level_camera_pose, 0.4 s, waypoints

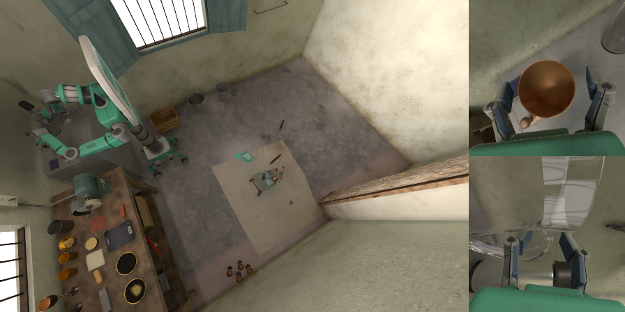R -1884 1280 906, -89 0 -46, -10 -98 18, 44. L -1678 1264 621, -71 70 -8, -11 0 99, 104. Base. Camera 2349, 1 93 38, 100 -1 0
R029820477411500454490402518044 L080816405429570492489500599104 B500500500

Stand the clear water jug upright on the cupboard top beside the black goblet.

R028820476411500454490402518044 L080816405429570493490500599104
